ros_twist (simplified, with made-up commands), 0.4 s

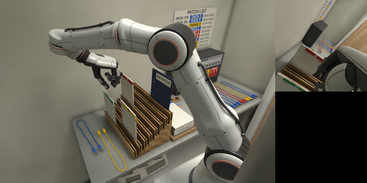R 590 189 314, 0 -14 -99, 7 -99 14, 12, tips 21 50 177, 33 83 178, 9 83 177, -14 57 94, -31 55 84. Base. Camera -100 373 705, 76 -37 -53, -44 -90 -1

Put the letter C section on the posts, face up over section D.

twist: {linear: {x: 0.009, y: 0.001, z: -0.093}, angular: {x: -0.02, y: -0.01, z: 0.01}}
gripper: {position: 0.012}
thumb: {thumb_x: 0.000, thumb_y: 0.000, thumb_z: 0.000}
index: {index_x: 0.000, index_y: 0.000, index_z: 0.000}
middle: {middle_x: 0.000, middle_y: 0.000, middle_z: 0.000}
ring: {ring_x: 0.000, ring_y: 0.000, ring_z: 0.000}
little: {little_x: 0.000, little_y: 0.000, little_z: 0.000}
cmd_vel: {linear: {x: 0.000, y: 0.000}, angular: {z: 0.000}}
